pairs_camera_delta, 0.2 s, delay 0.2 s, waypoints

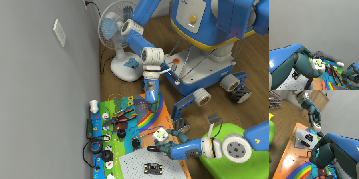R 86 83 728, 16 72 68, -27 69 -67, 0, tips 18 40 107, 19 51 109, 6 45 63. L 100 169 602, -49 -19 85, 77 -54 33, 27, tips 14 -17 124, 15 -73 125, 6 -45 63. Base. Camera 950, -11 -62 -77

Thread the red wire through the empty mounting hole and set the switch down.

R: position x=-2 y=-15 z=-5 rotation rx=+1.2 ry=+0.4 rz=+0.3 thumb thumb_x=+0 thumb_y=+5 thumb_z=-3 index index_x=+1 index_y=-5 index_z=-3 middle middle_x=+0 middle_y=+0 middle_z=+0 | L: position x=+11 y=-12 z=+38 rotation rx=-0.8 ry=+2.7 rz=+1.8 grip=-15 thumb thumb_x=+1 thumb_y=-12 thumb_z=-1 index index_x=+1 index_y=+11 index_z=-2 middle middle_x=+0 middle_y=+1 middle_z=+0 | base forward=-1 left=+0 turn_left=+0.0
